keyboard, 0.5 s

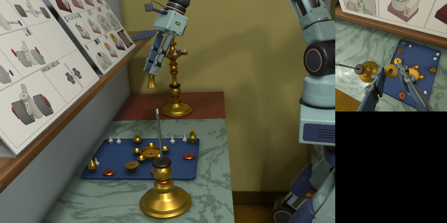R -69 263 1095, -45 86 -23, -47 -1 88, 31. Base. Camera 630, -3 36 93, 100 7 0

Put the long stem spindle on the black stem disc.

> d13 r33 s119 q12 x31
